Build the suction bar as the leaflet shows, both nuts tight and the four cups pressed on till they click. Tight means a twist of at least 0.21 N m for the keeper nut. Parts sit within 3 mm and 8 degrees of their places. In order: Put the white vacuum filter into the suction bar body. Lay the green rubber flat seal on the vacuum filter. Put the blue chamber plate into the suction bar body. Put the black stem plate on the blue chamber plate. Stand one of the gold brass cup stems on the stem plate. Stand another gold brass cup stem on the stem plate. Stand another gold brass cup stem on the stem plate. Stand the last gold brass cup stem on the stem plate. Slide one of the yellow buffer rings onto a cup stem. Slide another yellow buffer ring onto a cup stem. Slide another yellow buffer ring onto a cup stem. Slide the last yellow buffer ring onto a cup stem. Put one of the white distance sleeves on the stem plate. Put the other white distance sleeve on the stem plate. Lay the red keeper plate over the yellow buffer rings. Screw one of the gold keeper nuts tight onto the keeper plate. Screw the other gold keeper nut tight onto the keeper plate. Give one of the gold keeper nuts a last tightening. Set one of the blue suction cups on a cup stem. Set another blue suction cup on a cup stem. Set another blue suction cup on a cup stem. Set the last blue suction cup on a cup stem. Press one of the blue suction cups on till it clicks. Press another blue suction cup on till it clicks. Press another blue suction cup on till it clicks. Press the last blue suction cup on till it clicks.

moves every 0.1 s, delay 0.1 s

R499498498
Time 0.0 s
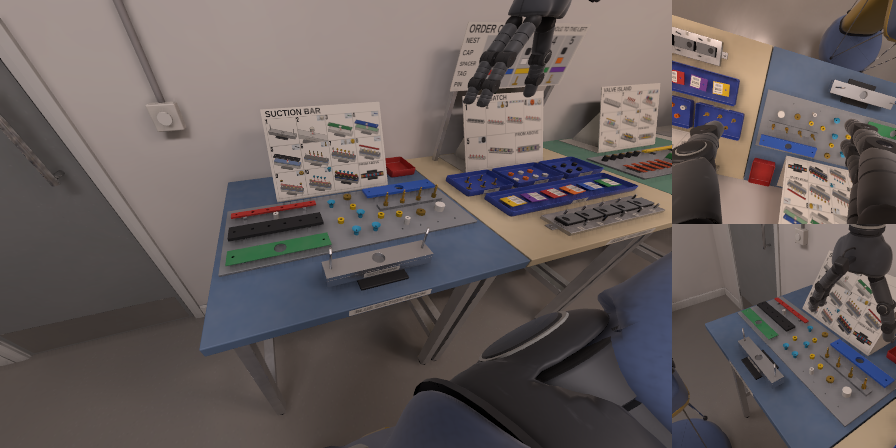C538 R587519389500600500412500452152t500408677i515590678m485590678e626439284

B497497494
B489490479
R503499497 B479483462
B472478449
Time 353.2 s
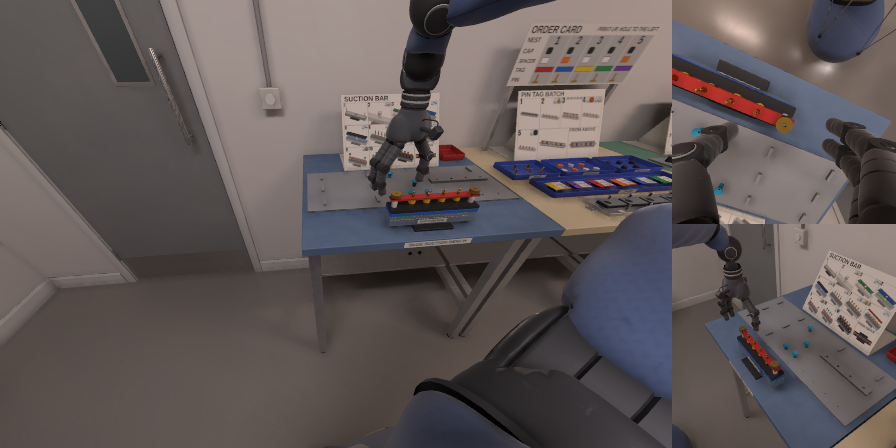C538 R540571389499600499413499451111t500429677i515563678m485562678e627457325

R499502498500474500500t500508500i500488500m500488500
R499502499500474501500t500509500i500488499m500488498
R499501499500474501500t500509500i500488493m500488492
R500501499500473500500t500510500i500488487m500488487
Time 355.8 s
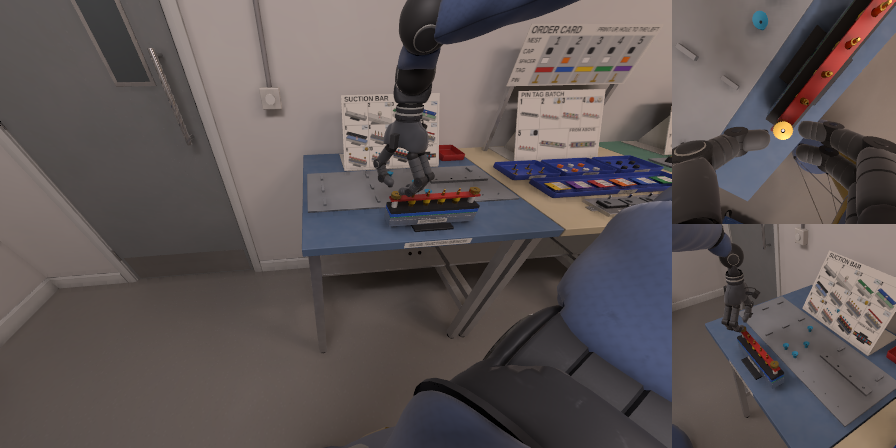C538 R539577389502600497565496424031t500472659i515526660m485526660e624458330

R499508499
R500510499
R500509498
R499507499t500504500i500496500m500496500
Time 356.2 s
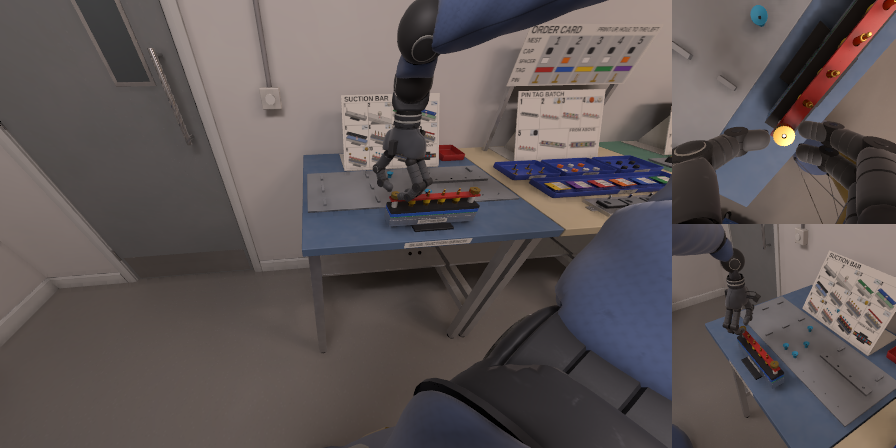C538 R539581389502600497565496424031t500472659i515526660m485526660e624459332

R499504499t500505500i500495500m500495500
Rt500505500
Rt500503500i500495500m500495500
Rt500499500i500495500m500495500
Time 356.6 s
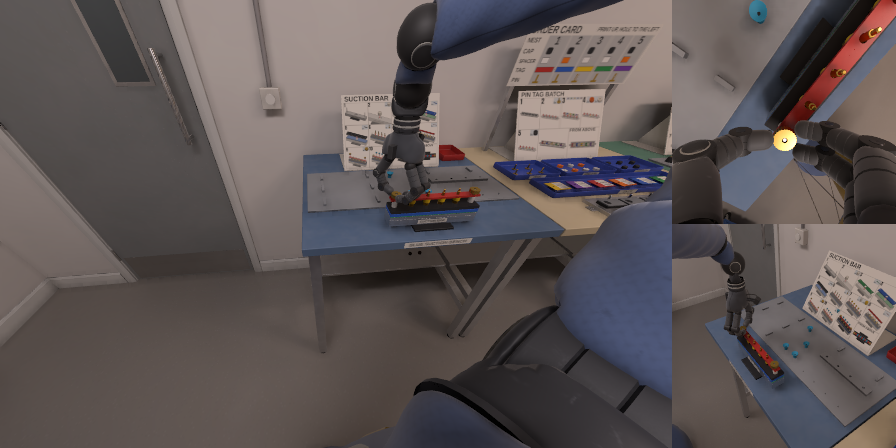C538 R539583389502600497565496424022t500477659i515521660m485521660e625460333

Rt500498499i500495500m500495500
Ri500495500m500495500
R499499499t500503499i500498499m500498499
R499499499t500510496i500494496m500494496
Rt500516493i500490494m500490494
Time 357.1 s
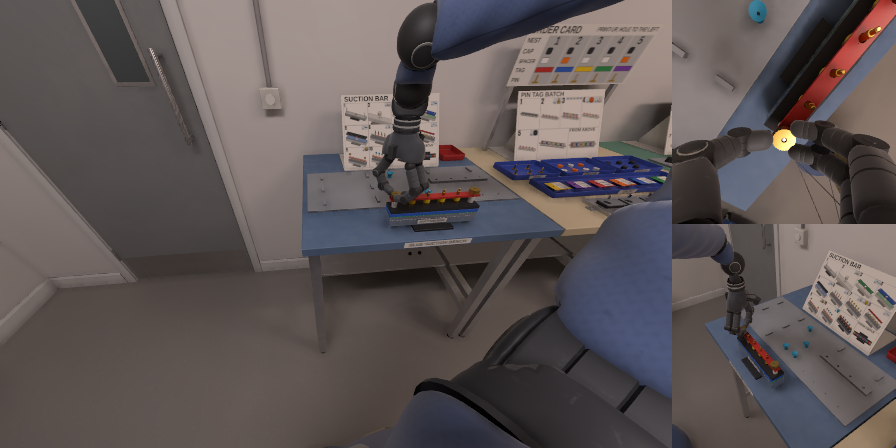C538 R539583389502600497565496424017t500477658i515516660m485516660e625460333

Rt500516491i500488493m500488493
Rt500516492i500486494m500487494
hold
Rm500487494
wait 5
R500498498501507499500
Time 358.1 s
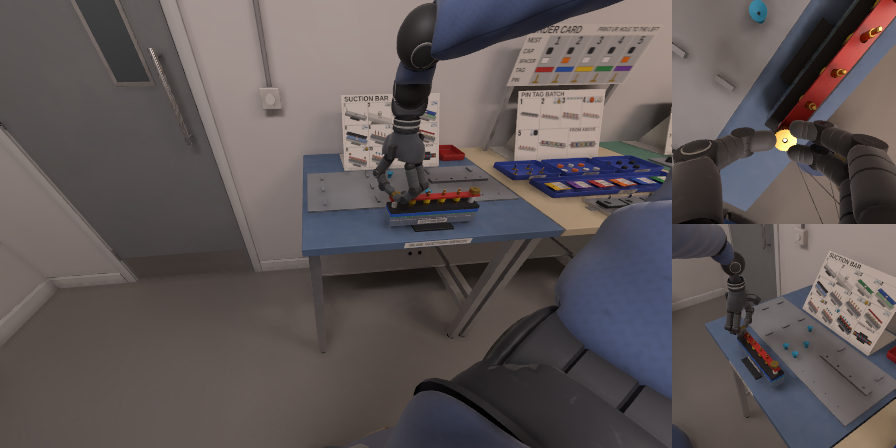C538 R539583389502600497565496424013t500480658i515515659m485515659e624460333

R500498499501515499500
R499499499500518500500
R499499498500518501500
R500498499500518500500
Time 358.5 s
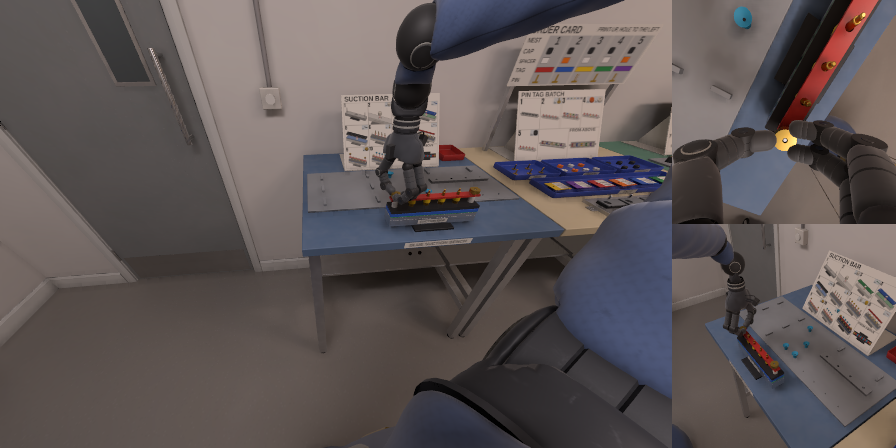C538 R539583389502600497551496414013t500480658i515515660m485515659e625461333

R500499499500517500500
R499499498500513500500e506508504
R499498498500509500500
R499499499500507500500
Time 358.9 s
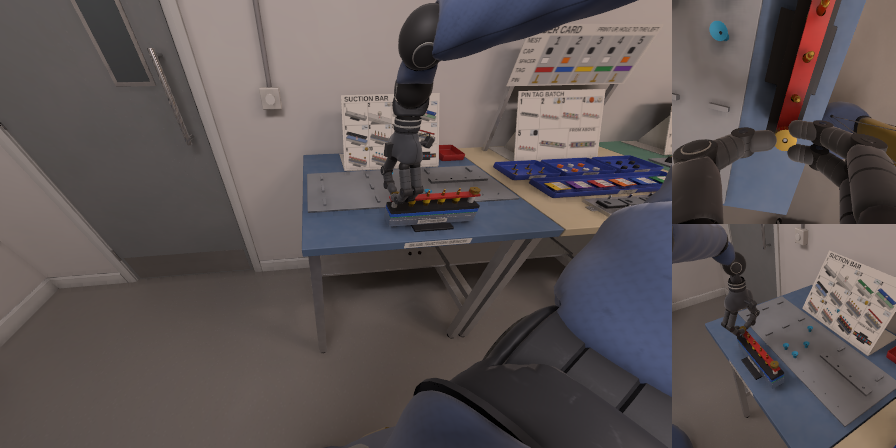C538 R539583389501600496530496405013t500480658i515515660m485515659e627463334

R499499498501506500500
R499498498501506500500
R499499499500507500500
R499499499500507499500
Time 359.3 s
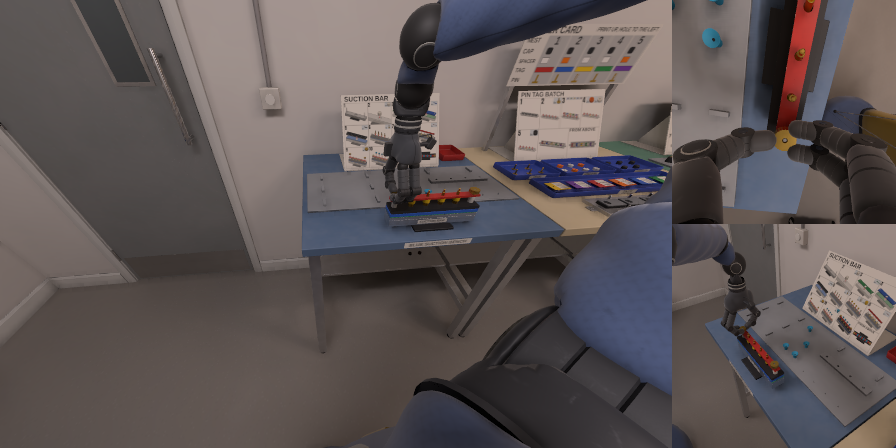C538 R539583389501600497522496402013t500480658i515514659m485515659e627464334

R499498498500507499500
R499499498500506500500
R499499499500506500500
R500498498500500500500
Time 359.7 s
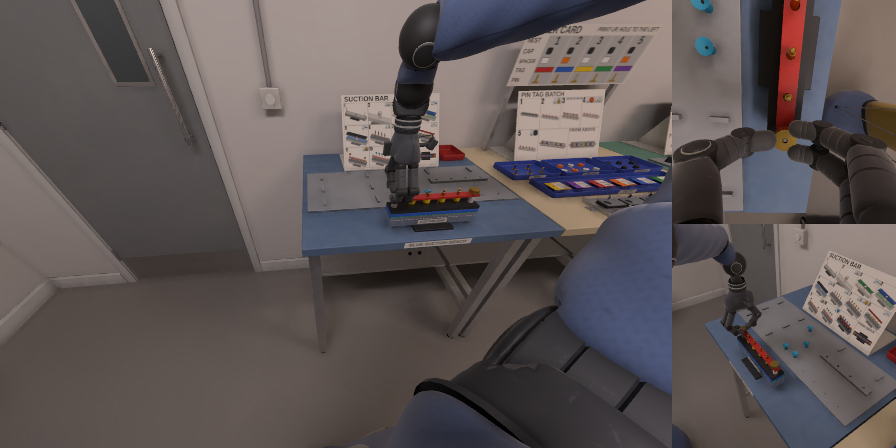C538 R539583389501600496513496401013t500480658i515514659m485515659e628464334

hold
hold
hold
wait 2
R499499499500502500500
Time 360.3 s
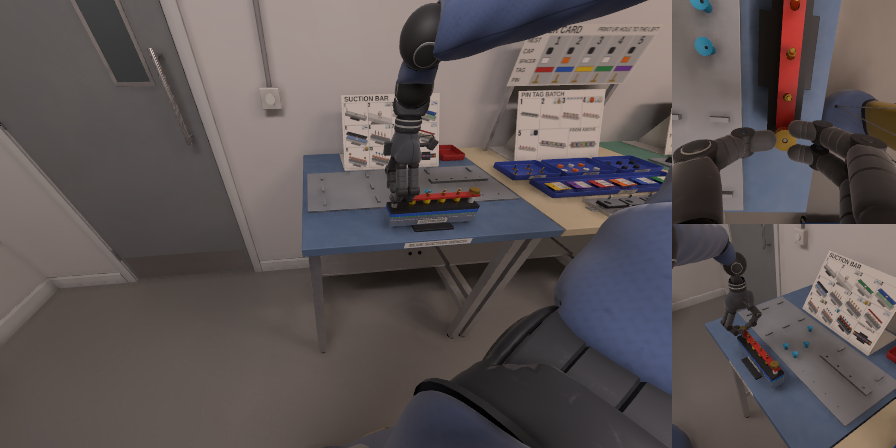C538 R539583389501600496513496401013t500480658i515514660m485515660e628464334

R499499499500504500500
hold
hold
Rt500512494i500491495m500490495
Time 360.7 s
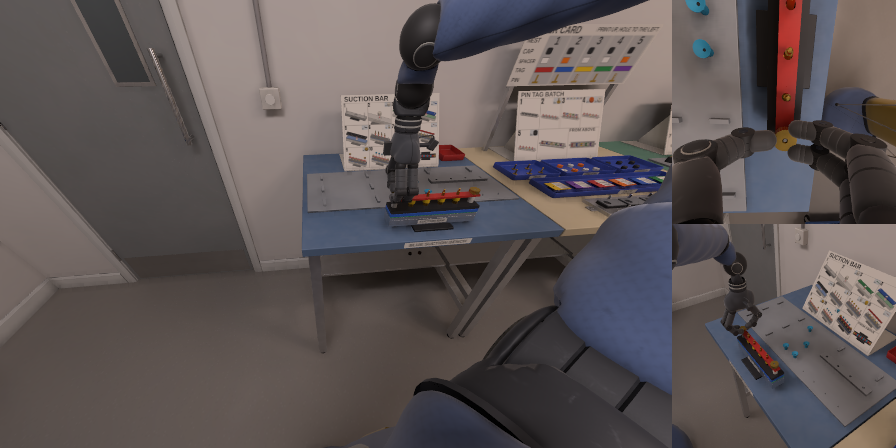C538 R539583389500600496510496401013t500480658i515514660m485516660e628465335

R500498498t500504498i500497499m500496499
Rt500499500i500501500m500501500
Rt500498500i500502500m500502500
R499498499t500497500i500503500m500503500
R499496499t500497500i500504500m500504500
R500490499t500493502i500510500m500509500
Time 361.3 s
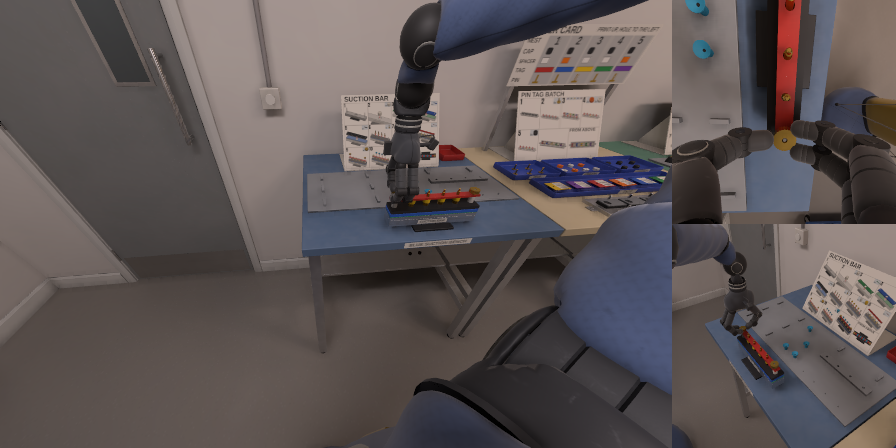C538 R539583389500600495510495401020t500476658i515518660m485519660e628464334

R503484499501499500500t500496500i500511499
R513483500501494500500t500499500i500506500m500505500
R523485500500490500500m500501500
R531491501500486500500
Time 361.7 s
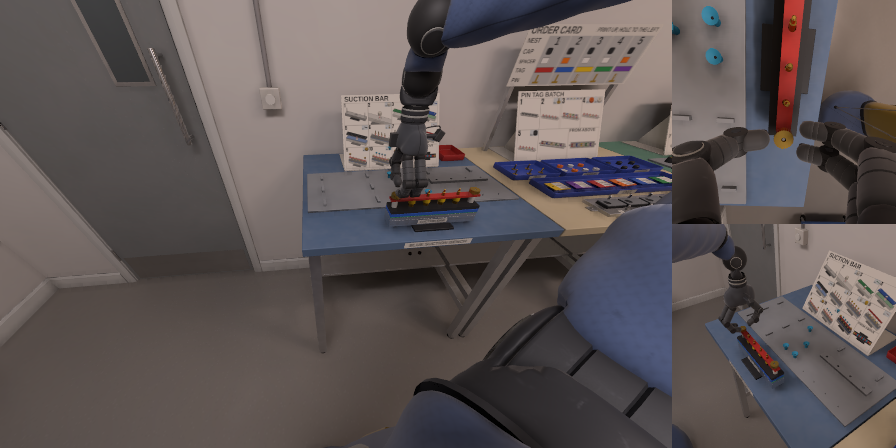C538 R544577390500600496516496401032t500472658i515527660m485526660e630463331

R536495503500483499500i500499500e512497480
R538497503500483499500e505488475
R538496503500483499500e507491476
R538497502500483499500
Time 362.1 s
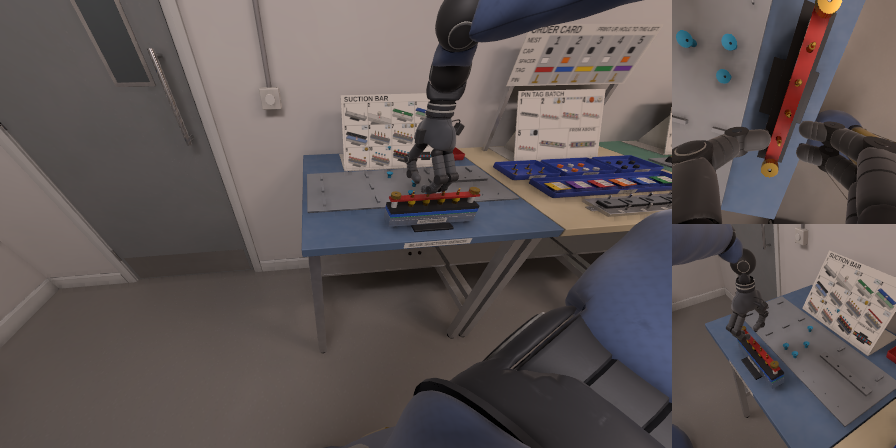C538 R559576391501600496539496408031t500473659i515526660m485526660e635462321

R538498503500482499500
R539498503501482499500
R538497502501483499500
R538497502500483499500
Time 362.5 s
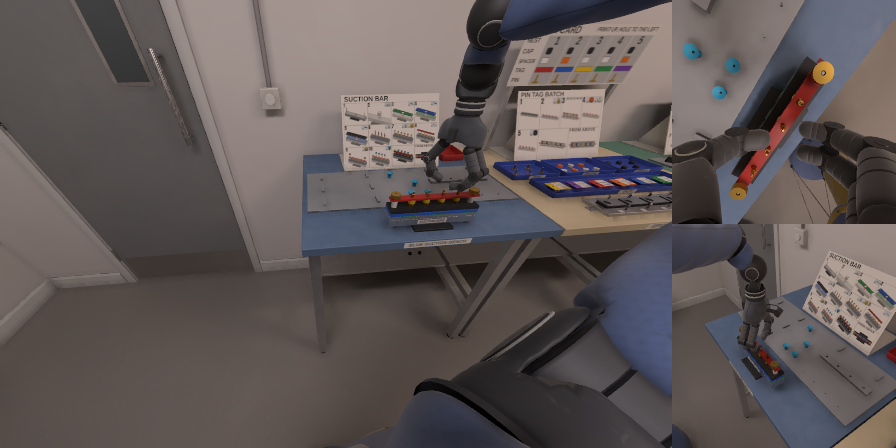C538 R578575394502600497565497424031t500473659i515526660m485526660e642462310

R537497503500483499500
R535498503500484499500
R531500501500485499500
R522503501501489499500
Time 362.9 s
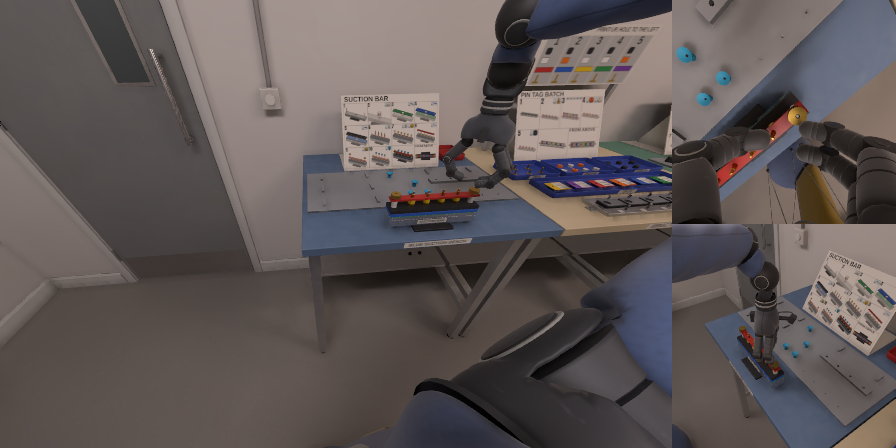C538 R592575395502600497580497440031t500473659i515526660m485526660e645462305

R512505500501494499500
R505504499
hold
R499499498500500499500
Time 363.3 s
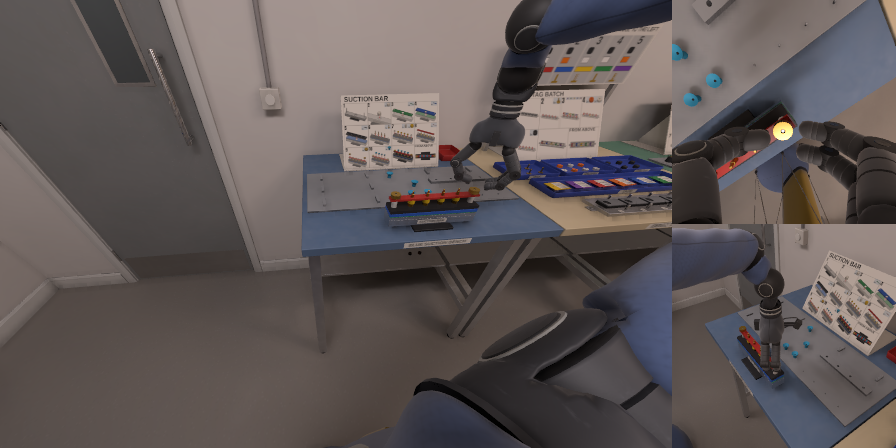C538 R597577396503600498584497446031t500473659i515526660m485526660e646463303

hold
hold
R500498499
hold
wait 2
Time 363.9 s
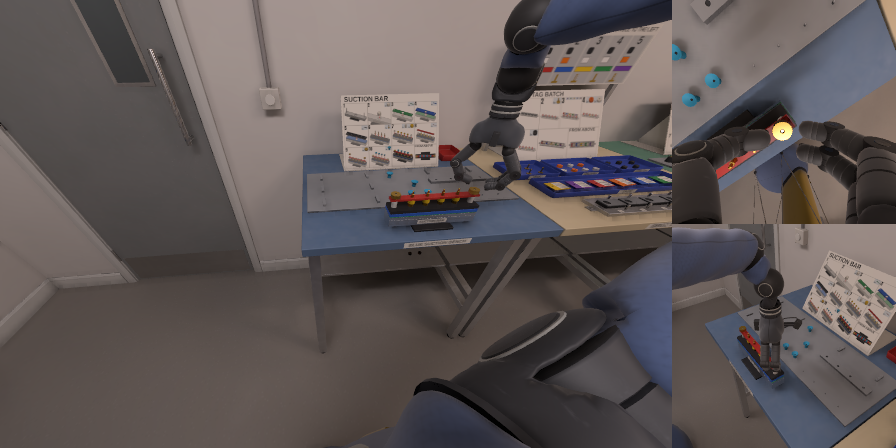C538 R597577396504600498584496446031t500473659i515526660m485526660e646463303

hold
hold
R500498499
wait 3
R499501499
R499505499500499500500
R499508499
R499510499
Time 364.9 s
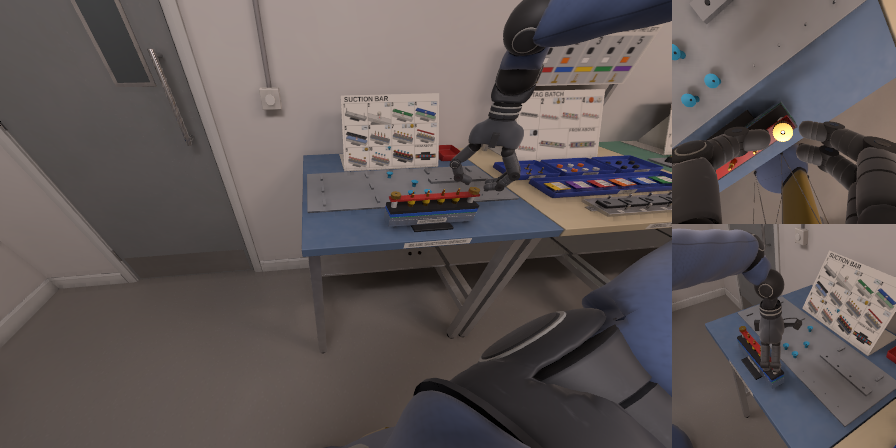C538 R597578396504600498585496447031t500473659i515526660m485526660e646463304

R500509499
R500506499t500504500i500496500m500496500
R499503499t500505500i500495500m500495500
R499501499i500495500m500495500
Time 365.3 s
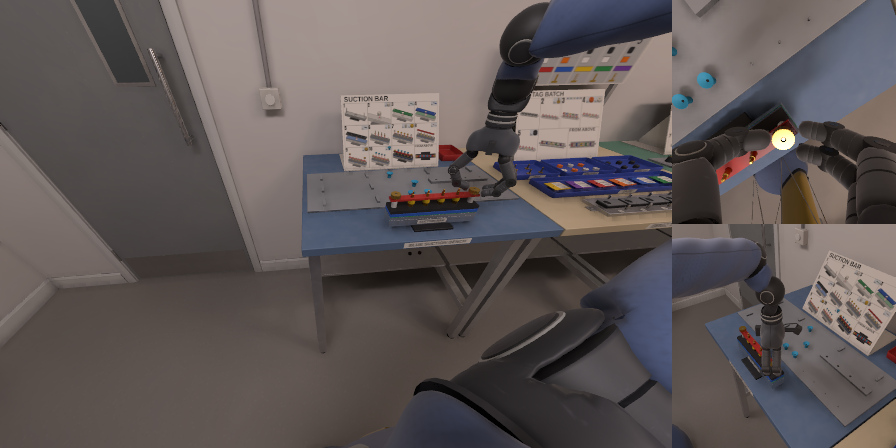C538 R597583396504600498585496447029t500474659i515525660m485525660e647466305

Rt500498500i500495500m500495500
Ri500495500m500495500
Ri500495500m500495500
Ri500495500m500500499
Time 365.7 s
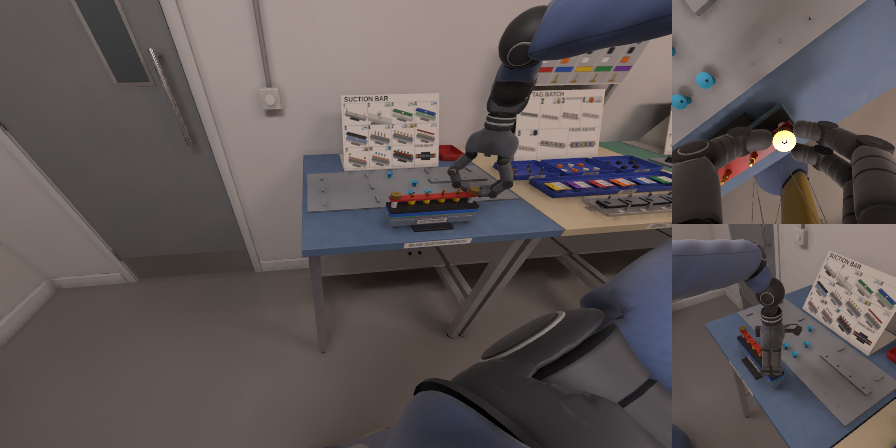C538 R597584396504600498585496447022t500475659i515519660m485519660e647466306

Ri500495500m500501500
Rt500503499i500499499m500498499
Rt500510496i500495497m500492497
Rt500515493i500490494m500487494
Rt500514493i500489494
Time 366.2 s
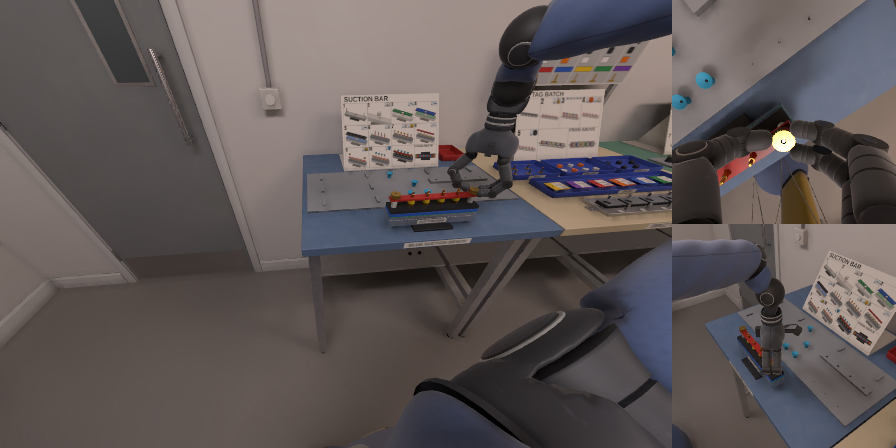C538 R597584396504600498585496447018t500476658i515516660m485518660e647466306

Rt500511495i500491495m500490495
Rt500512494i500490494m500489494
Rt500514492i500488493m500487493
Rt500515492m500486493
Rt500516492i500486493m500485493
hold
Rm500485493
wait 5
R500498498500507500500
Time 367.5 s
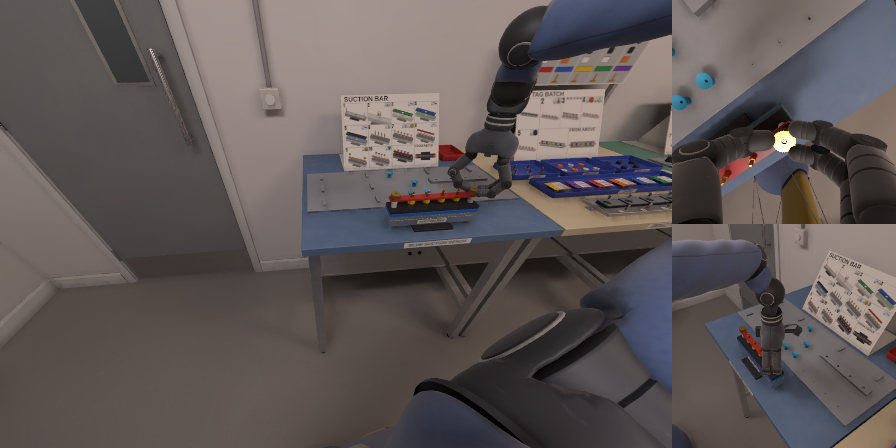C538 R597584396504600498585496447014t500478658i515514659m485516660e647466306

R499498498500514500500
R499498499500517500500
R500498499500518500500
R499498499501518500500t500514493i500489495m500487494e496496500
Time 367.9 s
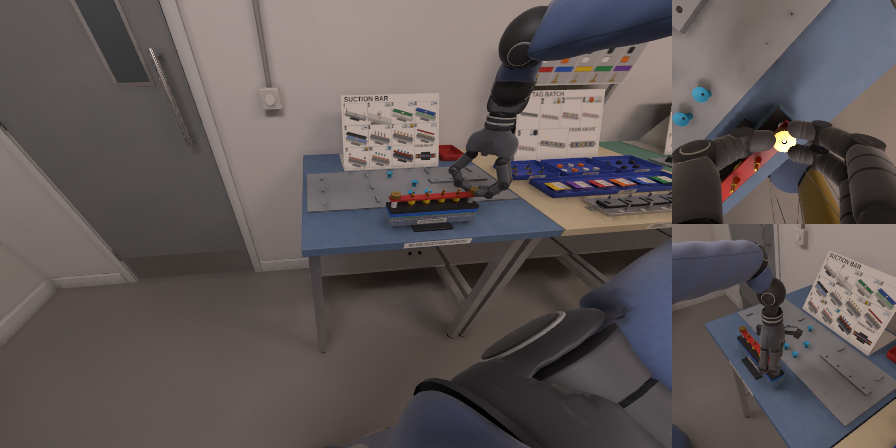C538 R597584396503600497572496431013t500479657i515513659m485515660e648467306

R499498499501517499500t500512494i500492496m500489494e489487498
R499498498500518499500t500513494i500492496m500487494
R499498498500517500500t500515492i500490494m500485492
R499498499500513500500t500516491i500489494
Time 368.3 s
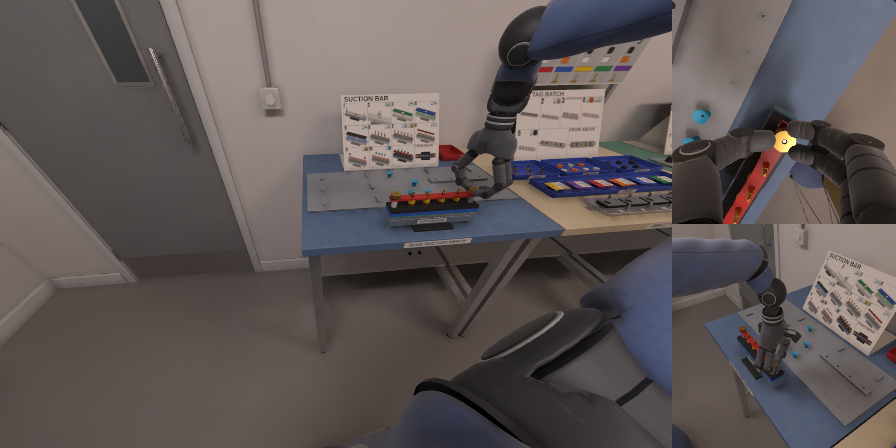C538 R597583396503600496551495414013t500479658i515512659m485516660e646464306

R499498498501509500500
R499498498501507500500
R499498498500507500500
R499498499500507500500
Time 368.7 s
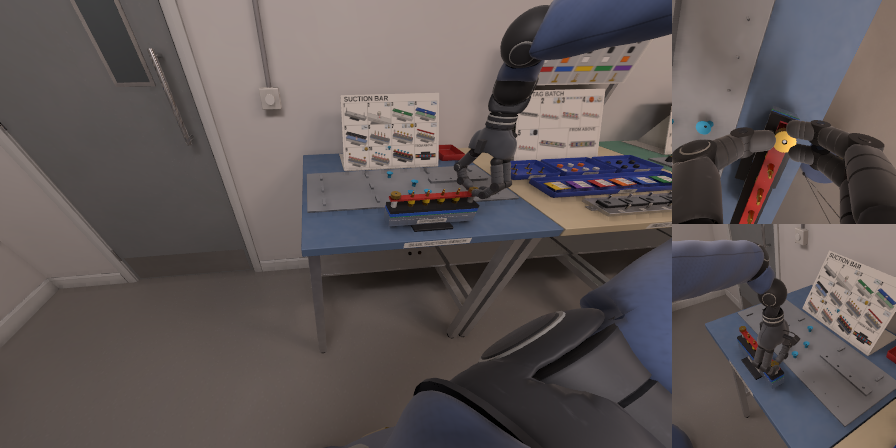C538 R597583396502600497540496409013t500479658i515512659m485516660e647466306

R499498499500506500500
R499498499500506499500
R499498499500507499500
R498498499501507500500
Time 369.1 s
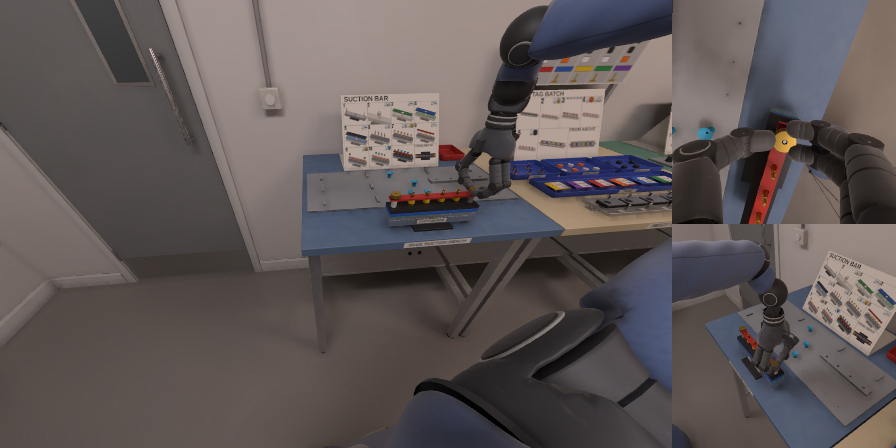C538 R597583396502600496532495406013t500479658i515512659m485516660e647466306

R499498499501507500500
R499498499500507500500
R498498499500507500500
R498498499500507500500
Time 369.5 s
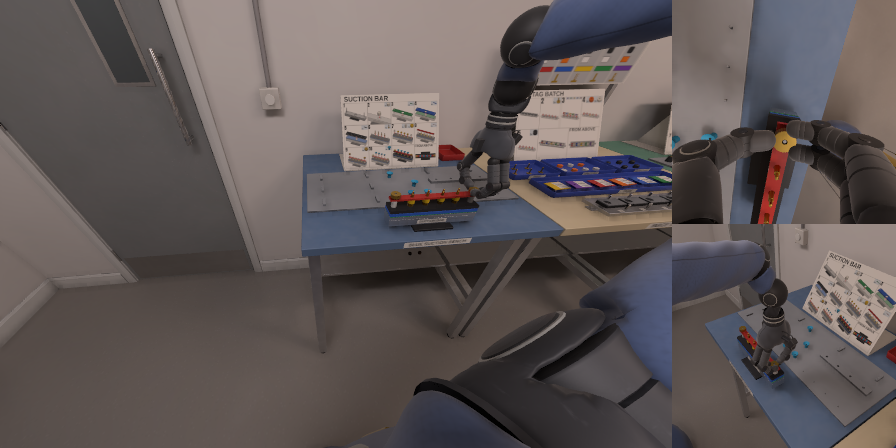C538 R597583396501600496524496403013t500479658i515512659m485516660e648467306

R500498499500499500500
hold
hold
hold
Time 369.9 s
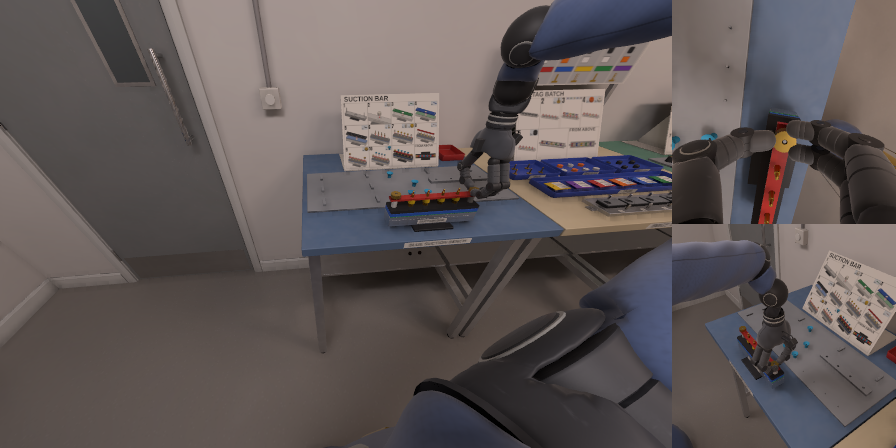C538 R597583396501600496524496403013t500479658i515512659m485516660e649467306

Ri500490495m500484491
hold
R499498499500503500500
R499498499500504500500
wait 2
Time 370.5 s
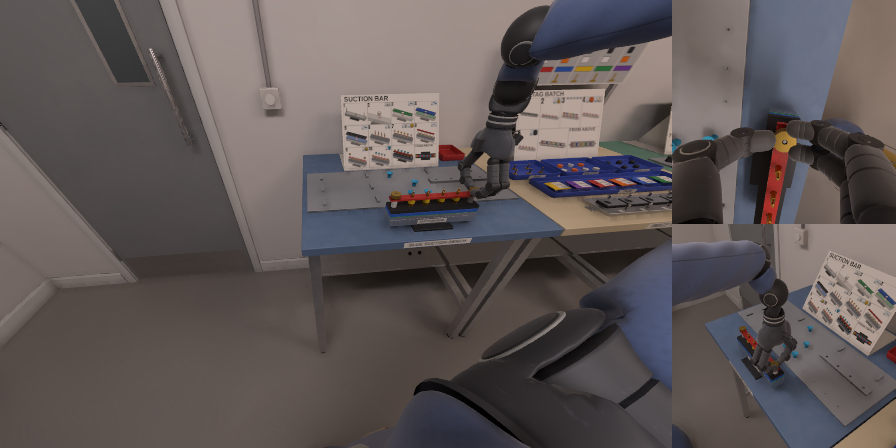C538 R597583396501600496522496402013t500479658i515512659m485516660e649468306

R499498499500502500500t500513494i500492496m500487493
Rt500505498i500497499m500494498
Rt500499500i500501500m500500501
Rt500498500i500502500m500501500
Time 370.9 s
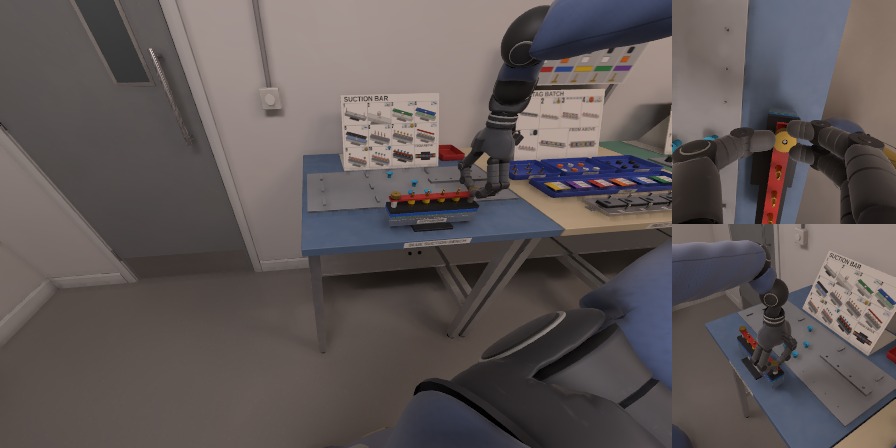C538 R597583396501600496521496402014t500478658i515513660m485517661e649468306

R499498498t500497499i500503499m500502499
R499496499t500501499i500499499m500499499
R499491499t500497499i500503499m500503499
R497485500t500493501i500512500m500509500
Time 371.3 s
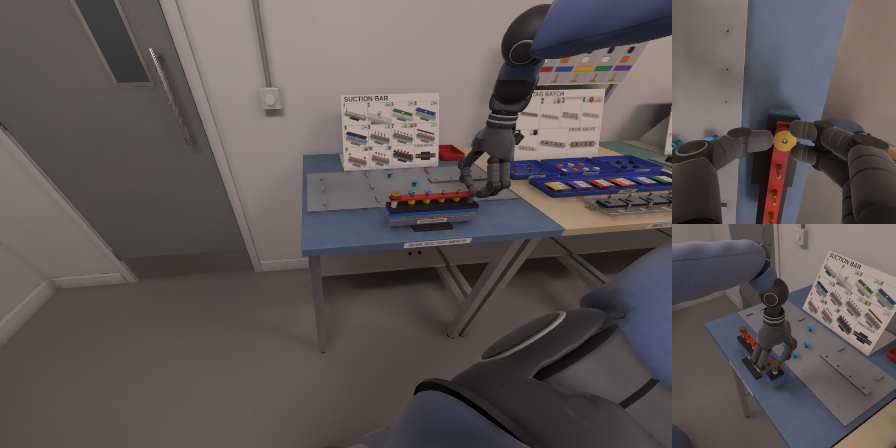C538 R597583396501600496520495402019t500476657i515516660m485519661e649468306

R492483505t500494501i500514500m500509500
R485484512501501500500t500498501m500505500
R476490520501502500500t500501500i500503500
R470495524501503500500i500499500
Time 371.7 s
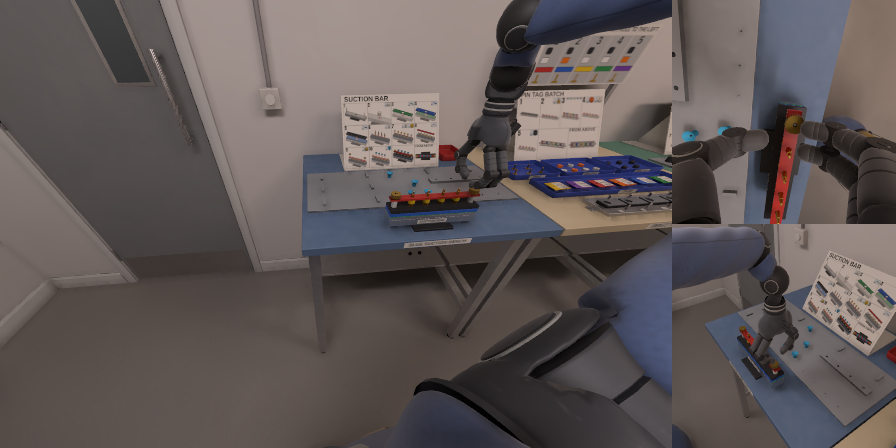C538 R592576401501600496519496402035t500471658i515529660m485527660e645465308

R466501528502503500500
R464506529502503500500
R466515527502503501500
R470524524502503501500
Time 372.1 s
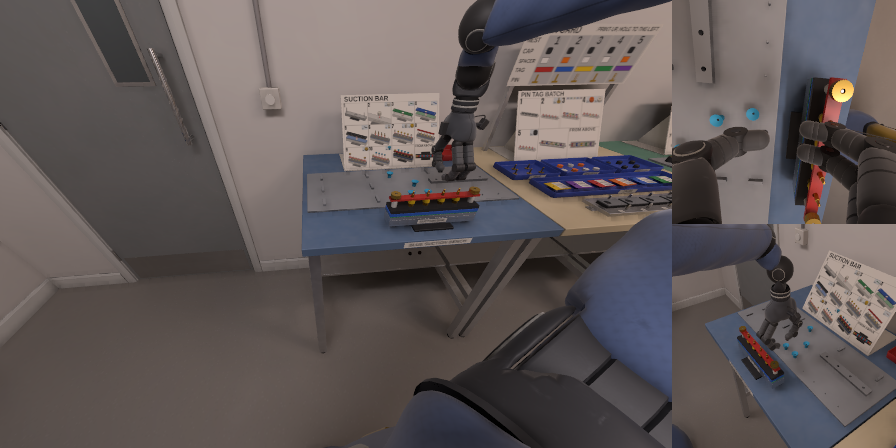C538 R577578413501600497515497401033t500472658i515527660m485527660e636463322

R474528522502502501500
R476529520502502501500
R480526516502502501500
R485521511
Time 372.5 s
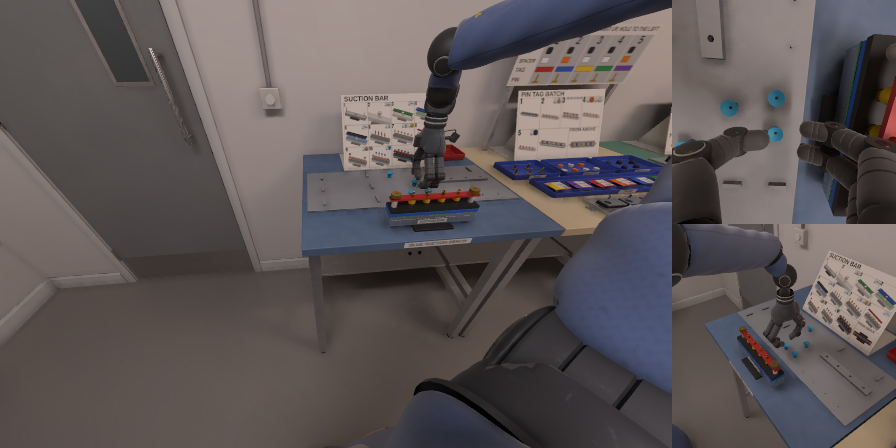C539 R566591422501600498511498401033t500472658i515527660m485527660e628467337

R491515506502501501500
R495510502
R498504499
hold
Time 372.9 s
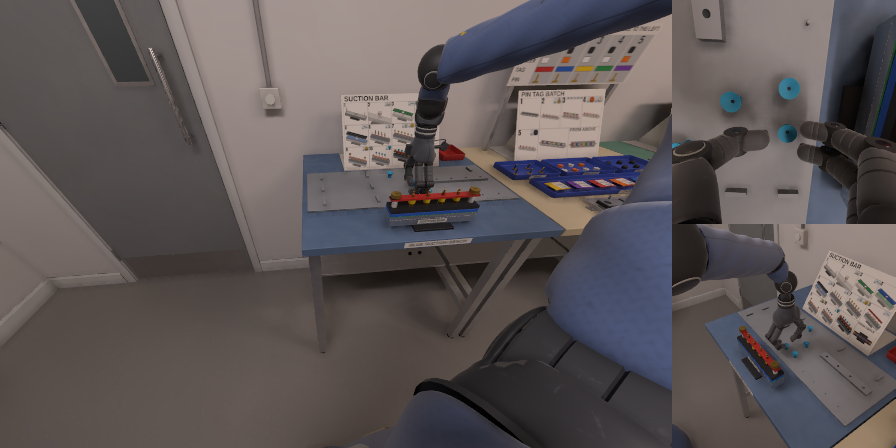C539 R563598425500600500510500400033t500472658i515527660m485527660e626470343

R500499499
hold
hold
hold
hold
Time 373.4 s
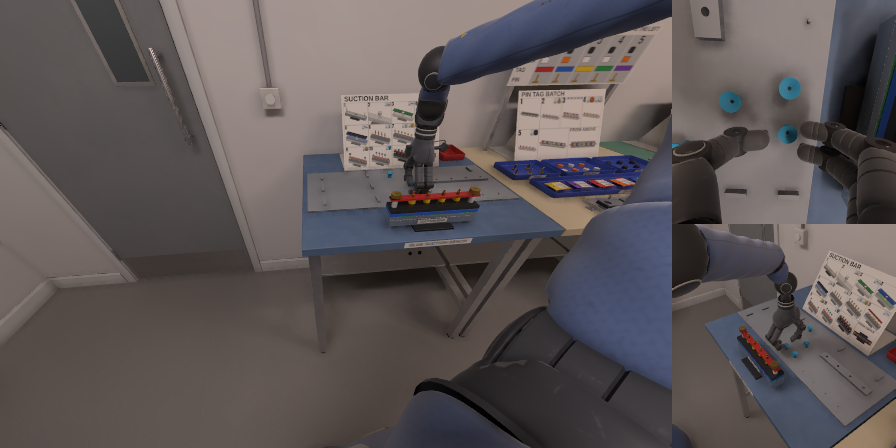C539 R563598425500600500510500400033t500472658i515527660m485527660e627471343

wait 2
R499500498
R499503497500499499500
R499509497
R499512498t500503501i500496501m500496500
R500511499t500504501m500495500
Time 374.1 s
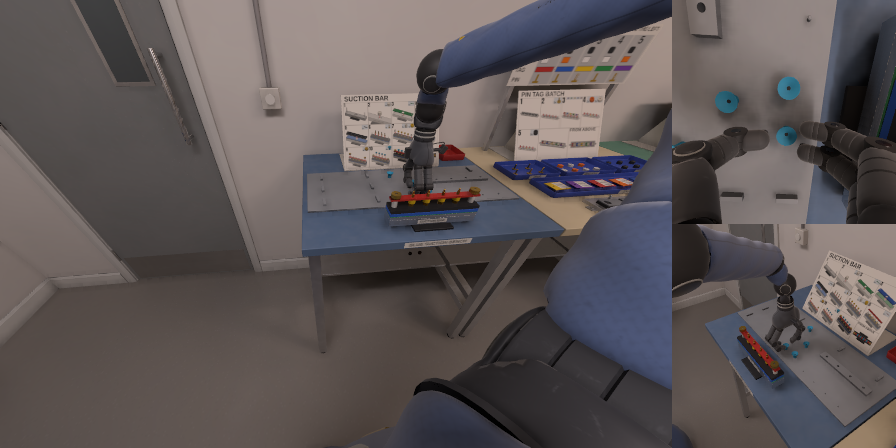C538 R563600425501600500511500401033t500472658i515527660m485527660e626472344

R500506499t500504500i500495500m500495500
R500502498t500504500i500494500m500495500
Ri500495500m500495500
Rt500503500i500495500m500495500
